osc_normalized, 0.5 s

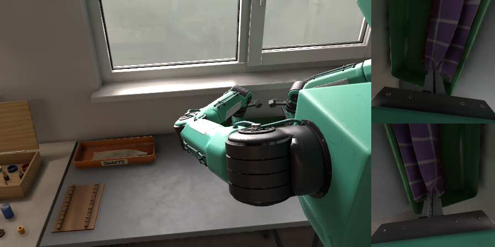R 763 -153 76, 26 1 -97, 97 -5 26, 2. L 783 80 79, 26 1 -96, -96 4 -26, 2. Base. Camera -316 417 829, 85 -10 -52, -14 -99 -4

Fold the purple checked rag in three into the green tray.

[-0.138, 0.006, -0.048, 0.006, 0.054, -0.001, 0.99, -0.140, 0.009, -0.052, 0.006, 0.049, -0.013, 0.99, 0.000, 0.000, 0.000]
